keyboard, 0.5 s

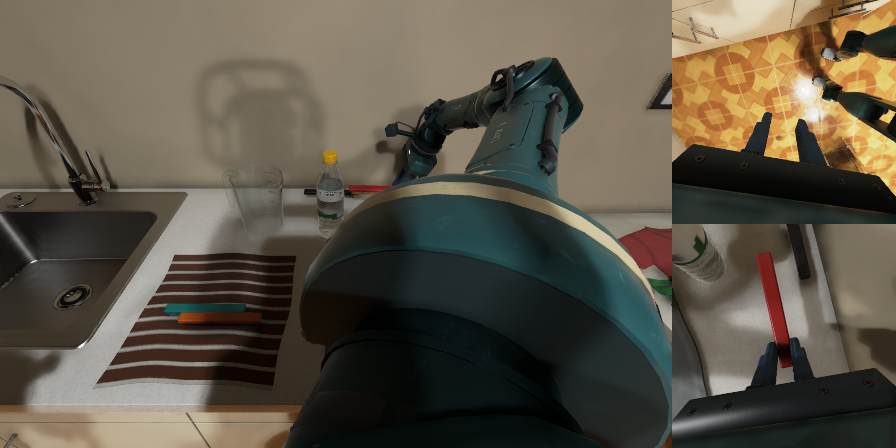R 160 431 709, -33 93 18, 7 -16 98, 19. L -381 370 -24, 0 100 -1, 91 0 -42, 34. Base. Head -65 38. Camera 1422, 0 61 79, 100 0 0

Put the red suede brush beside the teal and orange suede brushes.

R> d34 r16 s72 k3 q2 l2 x5
